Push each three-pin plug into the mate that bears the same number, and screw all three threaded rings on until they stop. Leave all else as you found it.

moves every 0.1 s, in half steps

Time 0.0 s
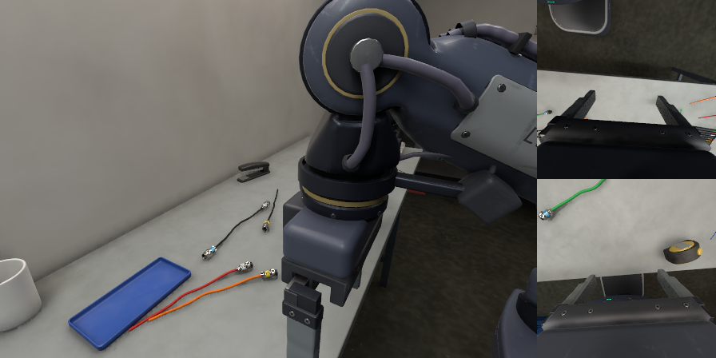C523 R567576418500600500553500585110e644531409 L513558299500600500447500415110e584530286

R502498499 L502498499
R502496499 L502494501
R502488501e498488501 L502486501e498488501
R504474501e500474500 L502476501e500474500
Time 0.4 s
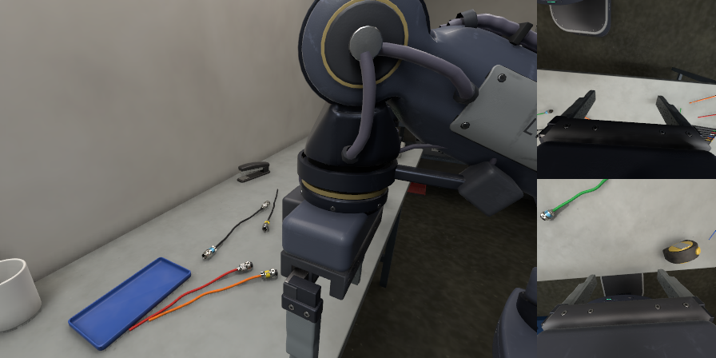C523 R567574418500600500553500585110e644530409 L513556299500600500447500415110e584529286

R504464501e500464500 L504464499e500462500
R502454499e498460501 L504454499e499460502
R502446499e496460499 L502444499e493460504
R502448499e496460499 L502446501e493462504
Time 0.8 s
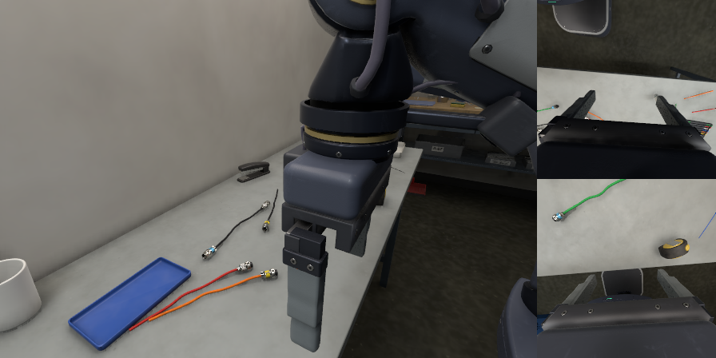C523 R567564418500600500553500585110e644521409 L513545299500600500447500415110e583521287

R502454501e498460501 L502454501e497460503
R502458501e498458501 L502458499e499458502
R502460501e498460501 L502458499e500460500
R502456499e498460501 L504456501e498458501
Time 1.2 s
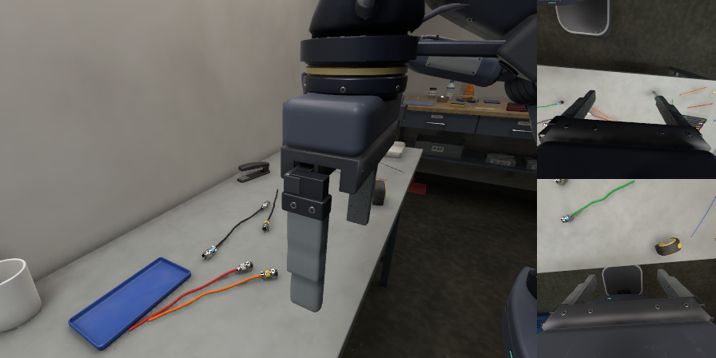C523 R567554418500600500553500585110e643512408 L513536299500600500447500415110e583512287

R502456499e498460501 L504456501e498458501
R504458499e498460501 L502456499e498460501
R502458501e500458500 L502456499e498460501
R502458501e498458501 L504458501e500458500
